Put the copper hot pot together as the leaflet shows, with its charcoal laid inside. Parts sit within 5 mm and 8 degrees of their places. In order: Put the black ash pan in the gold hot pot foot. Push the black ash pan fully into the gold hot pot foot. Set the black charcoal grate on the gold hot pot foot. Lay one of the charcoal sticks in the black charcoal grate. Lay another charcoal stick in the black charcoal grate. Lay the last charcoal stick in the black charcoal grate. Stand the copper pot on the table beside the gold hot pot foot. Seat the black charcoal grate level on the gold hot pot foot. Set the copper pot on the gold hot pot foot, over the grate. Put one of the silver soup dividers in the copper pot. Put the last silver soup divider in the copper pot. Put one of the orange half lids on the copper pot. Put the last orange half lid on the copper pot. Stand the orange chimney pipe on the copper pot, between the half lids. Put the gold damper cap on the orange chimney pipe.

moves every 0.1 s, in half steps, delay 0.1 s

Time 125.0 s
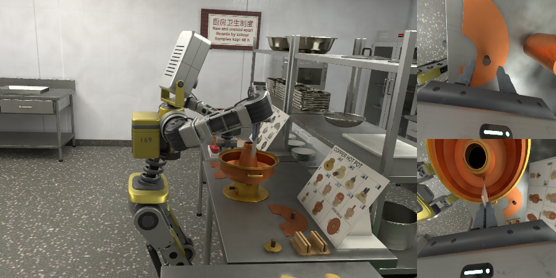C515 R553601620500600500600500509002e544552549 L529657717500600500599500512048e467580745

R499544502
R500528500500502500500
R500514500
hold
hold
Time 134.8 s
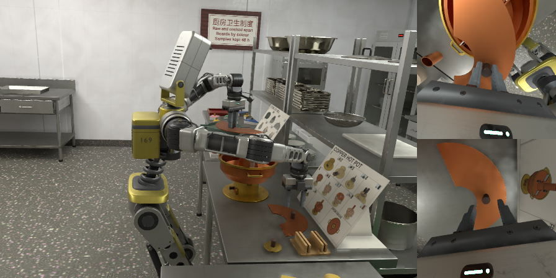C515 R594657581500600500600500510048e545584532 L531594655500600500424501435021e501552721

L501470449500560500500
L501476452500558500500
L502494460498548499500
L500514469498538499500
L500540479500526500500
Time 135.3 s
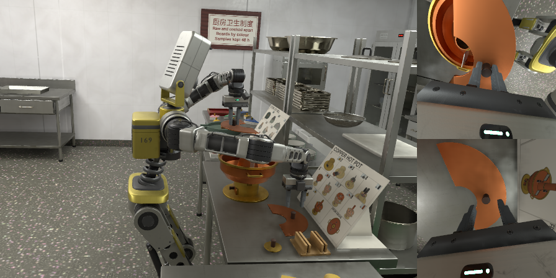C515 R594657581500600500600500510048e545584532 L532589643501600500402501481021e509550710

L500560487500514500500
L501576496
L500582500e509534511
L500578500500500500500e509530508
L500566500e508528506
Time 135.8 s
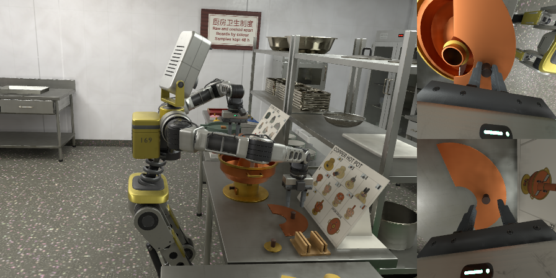C515 R594657582500600500600500510048e545584532 L532608640501600500400501490021e514557710

L500546500
L499528502
L499512502
hold
hold
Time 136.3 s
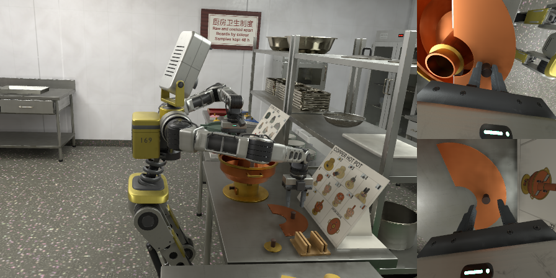C515 R594657581500600500600500510048e545584532 L532617641501600500400501490021e515563711

L501502498
L501506498
L500512500
L500516500
L500520500
L503522500
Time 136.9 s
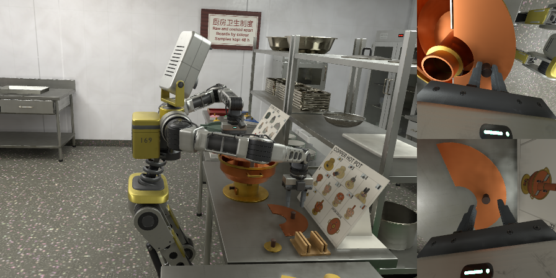C515 R594657581500600500600500510048e545584532 L532620640501600500400501490021e516564711

L503520500501500498500
L503518500
L500516500
L502516501
L502512501
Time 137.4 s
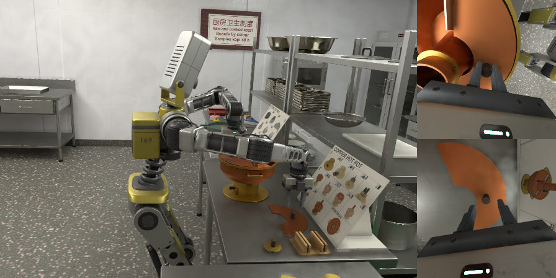C515 R594657581500600500600500510048e545584532 L532626640501600500400501490021e517567711

L500506500
L500502500
hold
hold
L500502500500500500515
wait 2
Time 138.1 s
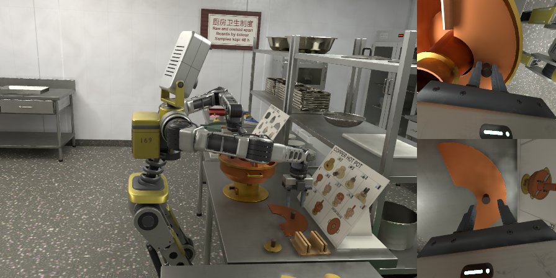C515 R594657581500600500600500510048e545584532 L533627640501600500400501490034e517568711

hold
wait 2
R500508500 L500492500
R500518500500498500500 L500480500
R499530502 L502466507500502500500
R499540502 L505456519
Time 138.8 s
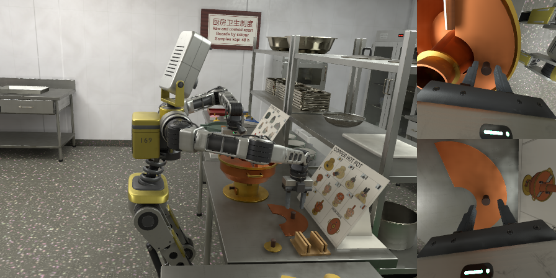C515 R594660582500600500599500510048e545585532 L532625641501600500400501491036e516567711

R499542502 L509454539500502500500
R500538500 L514458558500504500540
R500526500 L520472579499506502540
R500516500500500500460e502500507 L526490597499506502540e445510563
R500506500500500500460 L528504610500506500519e440516562
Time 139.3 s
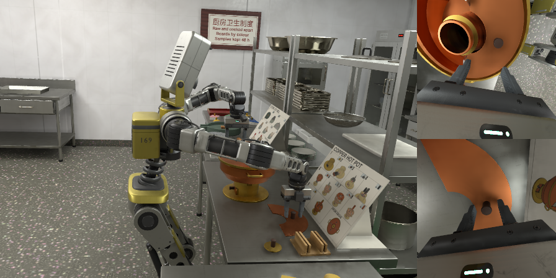C515 R594669582500600500599500511048e546589534 L536615656501600500400501494077e508565720

R500500500500500500460 L529508615500506500500e440522556
R500500500500500500479 L527510617502508501500e441522549
L529510618502508501500
L530510617501508498500
L530510617500508500500
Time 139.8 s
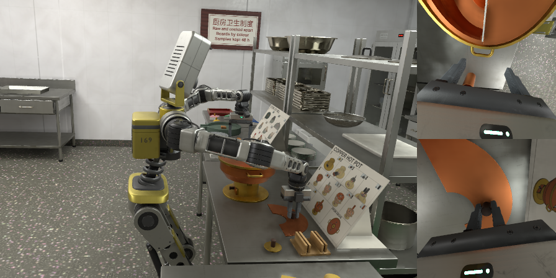C515 R594670582500600500599500511021e546589535 L545617690501600500400501502087e490571736

L530510617500508500500
L530510617503506500500
L529512615503506500500
L528514610500508500500
L524522596500508500500
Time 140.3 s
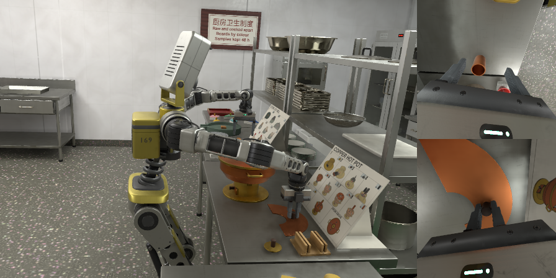C515 R594670582500600500599500511021e546589535 L552620719500600500400500507087e484575740

L521534578e500506500
L515548554501504498500
L510558535
L506564518
L503558505
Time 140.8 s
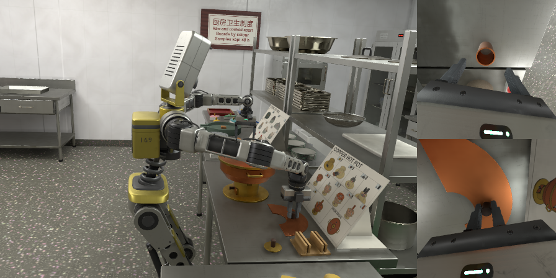C515 R594670582500600500599500511021e546589535 L556632735500600499401500511087e484578740

L501542498
L500526497
hold
L500502500
hold
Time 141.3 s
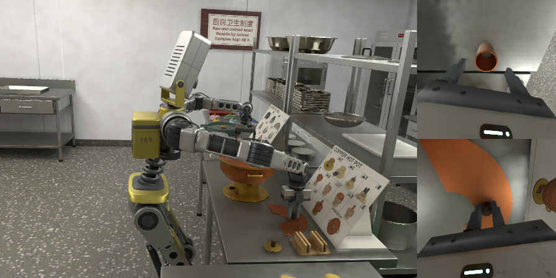C515 R594670582500600500599500511021e546589535 L556640735500600500401500511087e484581740

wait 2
R500484500
R500464500
R502428501 L500500500
R500398500
R500378500
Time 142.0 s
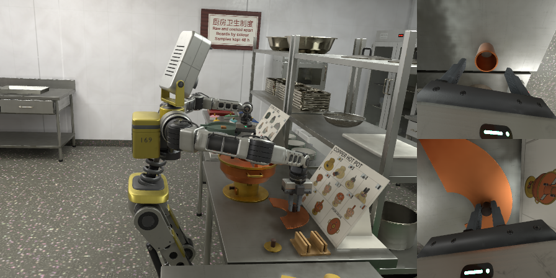C515 R594659582500600500599500511021e546585533 L556640735500600500401500511087e484581740

R500374500
R499372502
R499374502
R497382510
R492394525e498450522
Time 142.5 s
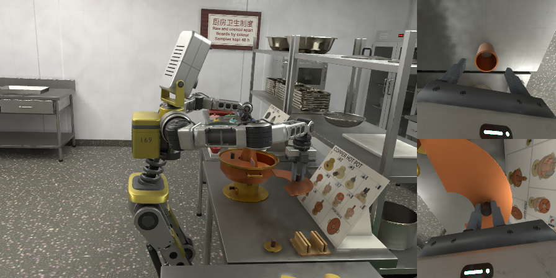C515 R594625582500600500599500511021e544571530 L556640735500600500401500511087e484581740

R483412546
R476432566
R468454588
R461468606500502500500
R458476616
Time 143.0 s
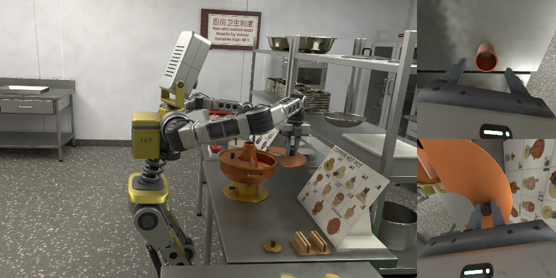C515 R587605602500600500599500510021e546560544 L556640735500600500401500511087e484582740

R457480617
R457482617e504478589
R458482616
R460492604
R465508588
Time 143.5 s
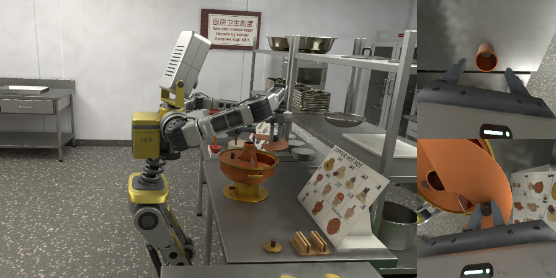C515 R576601631500600499600500510021e547556563 L556640735500600500401500511087e484581740

R476530566
R484546544
R492558522
R498558509
R500544500
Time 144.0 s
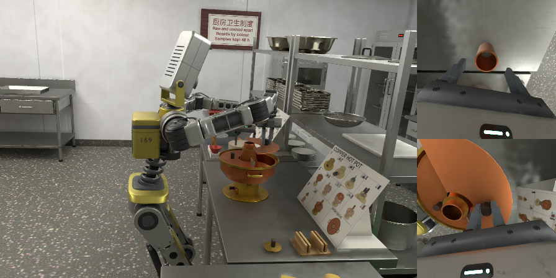C515 R571612644500600500600500510021e547560576 L556640735500600500401500511087e484581740

R500526497
R498512499
hold
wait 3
R500500500
R500504500500502500500
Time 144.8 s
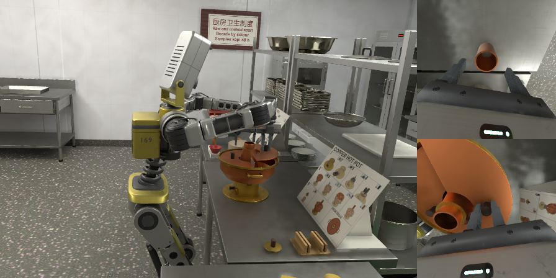C515 R571617644500600500600500510021e548563576 L556640735500600500401500511087e484581740

R499512502
R499518502
R499520502501500498500
R497520500
R496520499
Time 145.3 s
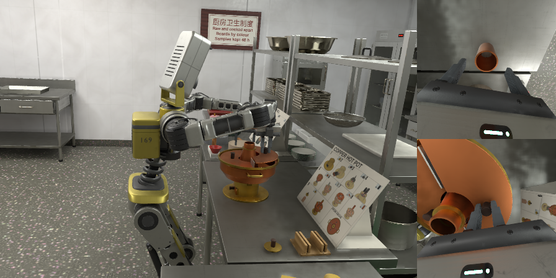C515 R571621644500600500600500509021e548565576 L556640735500600500401500511087e484581740

R497518500
R497516500
R498514499
R500510500
R500506500
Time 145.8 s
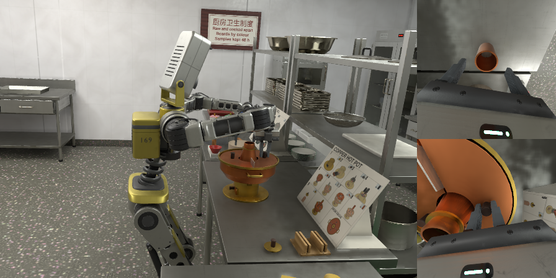C515 R570626644501600500600499509021e549567575 L556640735500600500401500511087e484581740

R499504502
hold
R500500500
R500500500
R500502500500500500515
hold
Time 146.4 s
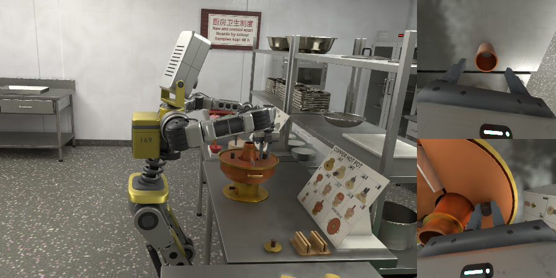C515 R570627644500600500600500509021e549567575 L556640735500600500401500511087e484581740

R500500500
hold
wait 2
R500492500 L500508500
R500480500 L500518500502500501500
R500460497 L500532500
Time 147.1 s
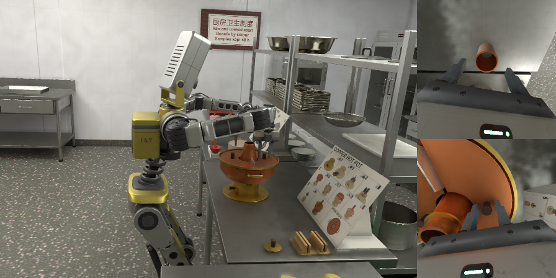C515 R570626644500600500600500509036e549567575 L556641735500600500401500511087e484582740

R499446492 L500542500
R499444476 L500544500
R498450459500502500510 L500540500
R497472435500504500500e499476436 L500528500
R495494415500504500500 L499518502501500498460
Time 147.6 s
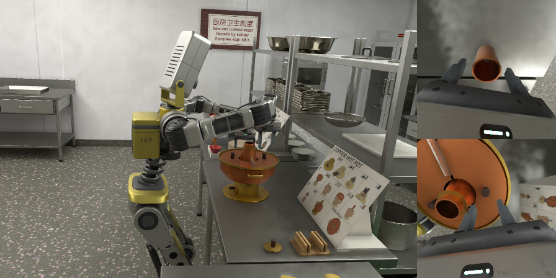C515 R570613638501600501600499508046e548561570 L556652735500600500401500511087e485585740

R495518400500504500500 L500508500501500498460
R495532391499506502500 L500502500500500500460
R494540386499506502500 L500500500500500500460
R494540386499506502500 L500500500500500500490
R494538386 L500500500500500500490
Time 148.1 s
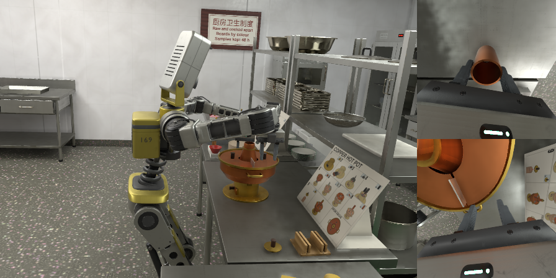C515 R568621606501600501600499502046e545564537 L556653736500600501401500511058e485586740

R494538386499504502500e457520402 L500500500500500500490
R493540384500506500500
R493538387500506500500
R494538386499506502500
R494538386497506500500
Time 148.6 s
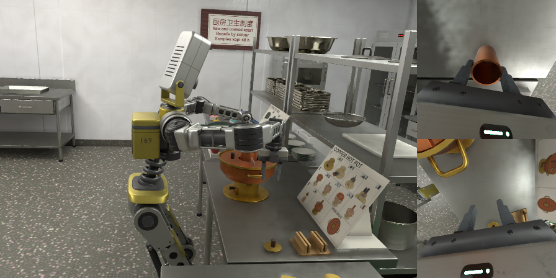C515 R566630578500600501600500498046e534569516 L556653736500600501401500511059e485586740

R494540386497506500500
R494538386500506500500
R494538386500506500500
R493540387
R494542396499504502500
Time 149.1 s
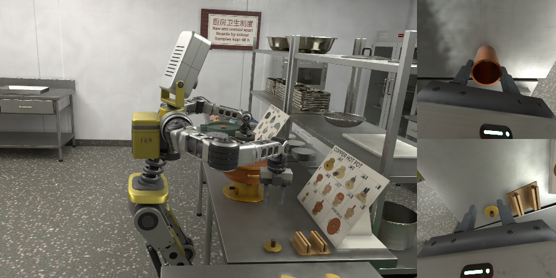C515 R565641547500600501600500493046e515579498 L556653736500600501401500511059e485586740

R496546408499506502500
R498550428
R498550446498502499500
R499540467
R499526486
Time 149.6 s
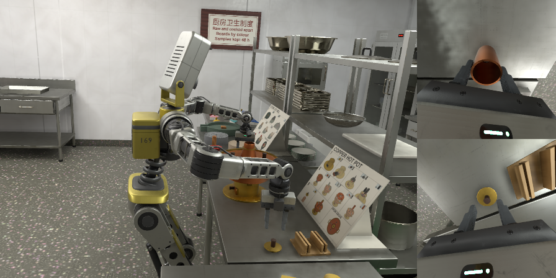C515 R564654526500600500599500490046e502583492 L556653736500600501401500511059e485586740

R501512496
hold
hold
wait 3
R500498503
hold
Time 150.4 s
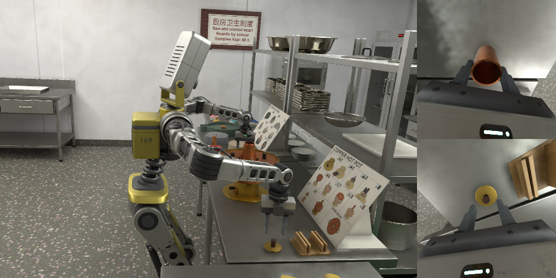C515 R564656525500600500599500490046e502584492 L556653736500600501401500511059e485586740

hold
hold
L500484500
L500464500e497480503
L500426500
L500396497
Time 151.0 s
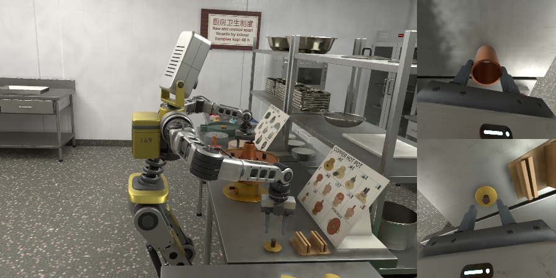C515 R564656526500600500599500490046e502584492 L556650736500600501401500511059e485584740

L501382490
L500384482
L498396462500498500500
L496412439499496502500
L495428415499494502500
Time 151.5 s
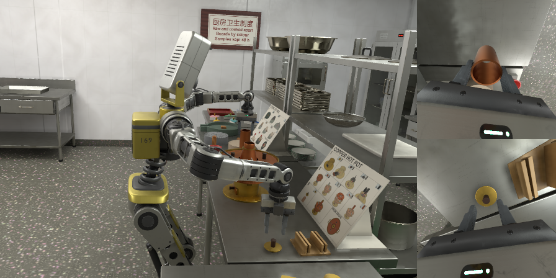C515 R564656525500600500599500490046e502584492 L556619729500600501400500510059e485574739

L495440397500494500500e524468484
L494448386500494500500e528466479
L495452381500492500500
L494454380500492500500
L494452380500492500500
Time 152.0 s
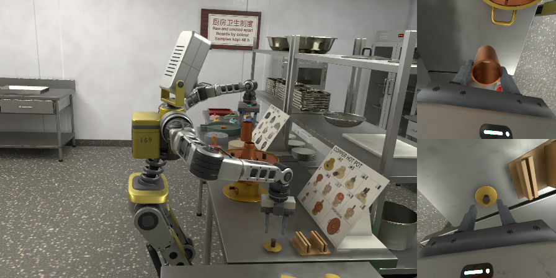C515 R564656525500600500599500490046e502584492 L554603700500600501400500503059e494565732

L494450380499492502500
L494452380499492502500e543446442
L494452380498492499500e535436436
L494452380498492499500e538446430
L494460386500492500500e538460427
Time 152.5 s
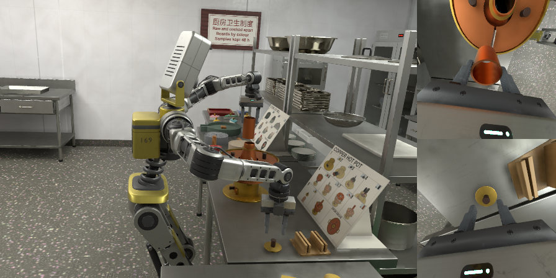C515 R564656525500600500599500490046e502584492 L553592671500600501400500497059e504554720

L496470395500494500500e533468429
L495488415498496499500
L496504436498496499500
L498514462
L500514479500498500500
